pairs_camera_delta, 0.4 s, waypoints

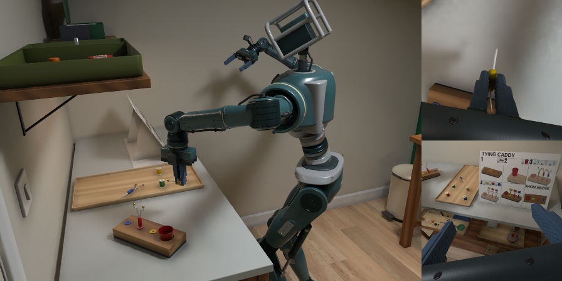R 119 -384 1827, -74 60 -31, -61 -41 68, 110. L -102 136 1205, 3 93 37, 91 12 -40, 11. Base. Camera 1536, -4 -93 -36

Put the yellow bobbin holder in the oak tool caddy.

R: position x=+0 y=+0 z=+0 | L: position x=-17 y=+16 z=-45 rotation rx=-21.3 ry=+3.4 rz=+13.8 grip=-11 | base forward=+0 left=+0 turn_left=+0.0
